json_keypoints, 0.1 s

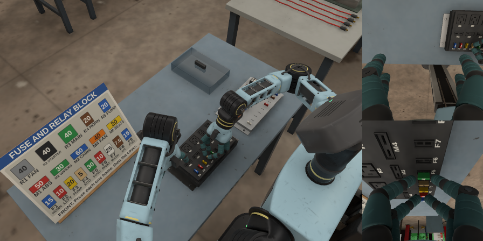R 370 -10 79, 0 45 -89, -100 1 0, 22, tips 18 -18 130, 19 21 131, -19 10 128, -19 -10 129. L 379 202 254, 0 0 -100, 0 -100 0, 112, tips 19 66 131, 19 -66 131, -19 -66 131, -19 66 131. Base. Camera 96 441 1026, 39 -42 -82, -75 -66 -2
{"right": {"points": [369.0, -64.3, 185.9, 390.6, -10.1, 79.0, 348.4, -9.7, 79.0], "thumb": [18.1, -17.5, 129.7], "index": [18.6, 20.9, 130.8], "middle": [-18.6, 10.4, 128.3], "ring": [-18.6, -10.0, 128.5]}, "left": {"points": [379.4, 202.3, 374.0, 379.2, 136.5, 254.0, 379.1, 268.2, 254.0], "thumb": [18.6, 66.1, 131.0], "index": [18.6, -66.0, 131.1], "middle": [-18.6, -66.0, 131.1], "ring": [-18.6, 66.1, 131.0]}, "base": [0.0, 0.0, 0.000]}

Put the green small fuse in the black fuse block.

{"right": {"points": [363.1, -63.3, 199.5, 387.5, -9.3, 92.5, 339.6, -8.8, 92.5], "thumb": [18.1, -21.1, 130.6], "index": [18.6, 21.9, 130.8], "middle": [-18.6, 20.4, 130.3], "ring": [-18.6, -19.7, 130.3]}, "left": {"points": [379.2, 202.4, 373.8, 379.0, 136.6, 253.8, 378.9, 268.3, 253.9]}, "base": [0.0, 0.1, 0.000]}
